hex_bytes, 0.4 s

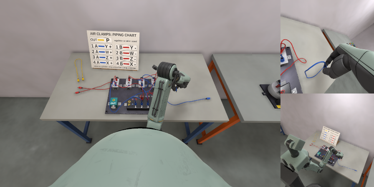R 221 623 462, 6 100 -3, 83 -3 55, 0, tips 20 44 148, 23 70 151, 8 54 76, -14 52 67. Base. Head 0 56. Camera 811, 0 83 56, 100 0 0

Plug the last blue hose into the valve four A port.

7D956384481BB2C9D1FFF80D7FA7FE800800800800800800800800800800800800800800
